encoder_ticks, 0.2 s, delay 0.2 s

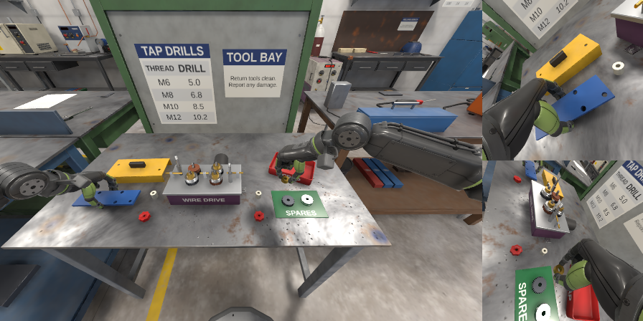R joints 94 55 -87 112 93 -58 3, 463 -139 950, 1 1 -100, 58 81 1, 9, tips 15 30 124, 15 62 126, 6 45 63, -10 42 56, -22 42 51. L joints 86 91 -92 108 74 -49 24, 448 456 870, 1 -1 -100, -100 -2 -1, 52, tips 15 -13 124, 23 -80 125, 8 -80 126, -10 -43 56, -22 -41 51. Torso joints 340. Base. Head 0 40. Camera 107 2 1319, 77 0 -64, 0 -100 0
3122,2678,1063,3324,3103,1389,2083,9,15,30,124,15,62,126,6,45,63,-10,42,56,-22,42,51,3030,3078,996,3274,2888,1492,2325,52,15,-13,124,23,-80,125,8,-80,126,-10,-43,56,-22,-41,51,340,0,0,2048,2048,2503

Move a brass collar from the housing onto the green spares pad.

3052,2814,1059,3349,3106,1428,1989,0,16,50,117,19,41,118,6,45,62,-11,43,56,-21,42,52,3030,3078,997,3273,2889,1491,2324,37,17,-44,117,22,-65,122,6,-63,122,-10,-43,55,-22,-41,51,340,0,0,2048,2048,2503
